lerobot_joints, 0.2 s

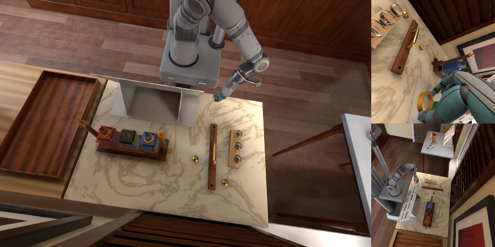R joints -7 29 62 126 123 -83 -52, 264 190 137, -18 -29 -94, 85 -53 0, 20, tips 12 16 105, 13 60 105, 6 37 53. Torso joints 575. Base. Camera 705 44 802, -39 2 -92, -13 99 8
{"j1.pos": -7.0, "j2.pos": 29.5, "j3.pos": 62.0, "j4.pos": 126.1, "j5.pos": 123.1, "j6.pos": -83.4, "j7.pos": -51.7, "grip.pos": 25, "thumb_x.pos": 12.4, "thumb_y.pos": 16.1, "thumb_z.pos": 104.6, "index_x.pos": 12.7, "index_y.pos": 60.4, "index_z.pos": 105.2, "middle_x.pos": 5.7, "middle_y.pos": 37.2, "middle_z.pos": 53.1, "t1.pos": 574.6, "forward.pos": 0.0, "left.pos": 0.0, "turn_left.pos": 0.0}

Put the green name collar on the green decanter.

{"j1.pos": 4.3, "j2.pos": 15.6, "j3.pos": 70.9, "j4.pos": 119.9, "j5.pos": 137.1, "j6.pos": -90.5, "j7.pos": -63.7, "grip.pos": 6, "thumb_x.pos": 13.4, "thumb_y.pos": 32.0, "thumb_z.pos": 101.4, "index_x.pos": 14.4, "index_y.pos": 45.6, "index_z.pos": 102.2, "middle_x.pos": 5.7, "middle_y.pos": 37.2, "middle_z.pos": 53.1, "t1.pos": 574.5, "forward.pos": 0.0, "left.pos": 0.0, "turn_left.pos": 0.0}
